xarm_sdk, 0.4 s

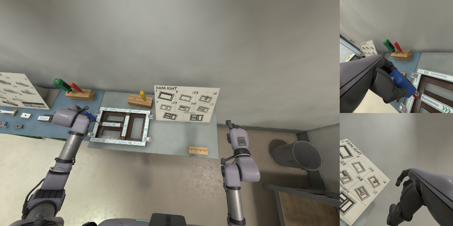R 401 -293 296, 61 -6 -79, 79 14 60, 31, tips 15 14 110, 24 78 111, 5 43 74, -11 40 66, -27 38 60. L 434 540 241, 1 -1 -100, -62 -78 0, 35, tips 21 -21 125, 23 -72 125, 5 -70 125, -12 -66 122, -32 -67 109. Base. Camera 215 4 944, 36 3 -93, 8 -100 0
right.set_servo_cartesian([401.1, -292.5, 295.5, 142.8, 7.4, 94.4])
right.set_gripper_position(277)
right.move_thumb(15.3, 14.5, 110.0)
right.move_index(23.7, 78.2, 110.6)
right.move_middle(5.0, 43.2, 73.8)
right.move_ring(-11.3, 40.0, 66.0)
right.move_little(-27.1, 37.7, 59.6)
left.set_servo_cartesian([434.0, 539.6, 240.8, 179.8, -0.8, -38.4])
left.set_gripper_position(311)
left.move_thumb(21.0, -20.8, 124.8)
left.move_index(22.8, -72.2, 125.1)
left.move_middle(5.0, -69.6, 124.9)
left.move_ring(-12.5, -65.9, 121.6)
left.move_little(-32.2, -66.6, 109.2)
base.move(0.0, 0.0, 0.0)

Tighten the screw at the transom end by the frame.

right.set_servo_cartesian([401.9, -292.4, 295.9, 142.7, 7.4, 94.4])
right.set_gripper_position(275)
right.move_index(23.7, 78.3, 110.7)
right.move_ring(-11.4, 40.1, 65.5)
right.move_little(-27.3, 37.5, 58.9)
left.set_servo_cartesian([435.3, 539.7, 241.0, 179.9, -1.0, -39.2])
left.set_gripper_position(180)
left.move_thumb(16.4, -61.8, 108.8)
left.move_index(20.8, -46.5, 116.6)
left.move_middle(4.0, -59.6, 121.9)
left.move_ring(-12.6, -66.2, 121.5)
left.move_little(-32.5, -66.8, 109.2)
base.move(0.1, 0.0, 0.0)
